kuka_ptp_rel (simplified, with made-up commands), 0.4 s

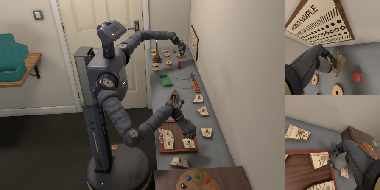R joints 57 48 -69 113 30 -90 83, 547 -232 867, 2 -2 -100, 91 -41 2, 14, tips 16 26 124, 15 68 126, 7 43 72, -10 41 64, -22 40 58. L joints 86 82 -106 48 93 -38 16, 456 802 885, 0 0 -100, -70 -71 0, 0, tips 15 -36 124, 16 -58 125, 7 -44 67, -9 -40 59, -21 -39 54. Torso joints 668. Base. Camera 527 -1388 1976, -17 80 -57, 98 17 -5

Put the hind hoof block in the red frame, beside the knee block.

R: PTP_REL {A1 -0.88, A2 14.05, A3 1.17, A4 1.51, A5 13.56, A6 25.07, A7 -29.87}
R: GRIP(13.5)
R: SET_middle({middle_x 0.1, middle_y 0.6, middle_z 1.3})
R: SET_ring({ring_x 0.0, ring_y 0.0, ring_z 1.1})
L: PTP_REL {A1 11.82, A2 3.90, A3 9.85, A4 9.40, A5 -14.33, A6 -17.63, A7 2.41}
L: SET_thumb({thumb_x 0.0, thumb_y -1.4, thumb_z -0.5})
L: SET_index({index_x 1.0, index_y 1.0, index_z 0.1})
L: SET_middle({middle_x 0.1, middle_y -1.2, middle_z -3.2})
L: SET_ring({ring_x -0.8, ring_y -1.6, ring_z -2.9})
L: SET_little({little_x -0.4, little_y -1.1, little_z -1.8})
